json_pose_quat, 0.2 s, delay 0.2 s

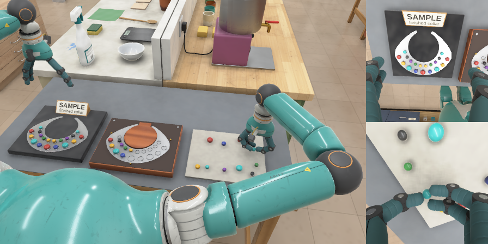R 474 -416 38, 0 0 -100, 39 92 0, 6, tips 0 -13 129, 12 11 131, -12 8 130. L 500 304 231, 0 0 -100, 0 -100 0, 126, tips 0 75 145, 12 -74 147, -12 -74 147. Base. Camera -206 -265 757, 73 11 -67, 15 -99 0
{"right": {"position": [0.474, -0.416, 0.038], "rotation": [0.001, -0.200, -0.980, -0.001], "gripper": 0.006, "thumb": [0.000, -0.013, 0.129], "index": [0.012, 0.011, 0.131], "middle": [-0.012, 0.008, 0.130]}, "left": {"position": [0.500, 0.304, 0.231], "rotation": [0.000, -1.000, 0.000, 0.000], "gripper": 0.126, "thumb": [0.000, 0.075, 0.145], "index": [0.012, -0.074, 0.147], "middle": [-0.012, -0.074, 0.147]}, "base": [0.000, 0.000, 0.000]}

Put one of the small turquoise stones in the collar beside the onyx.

{"right": {"position": [0.473, -0.308, 0.067], "rotation": [0.001, -0.199, -0.980, -0.001], "gripper": 0.004, "thumb": [0.000, -0.012, 0.129], "index": [0.012, 0.009, 0.130]}}
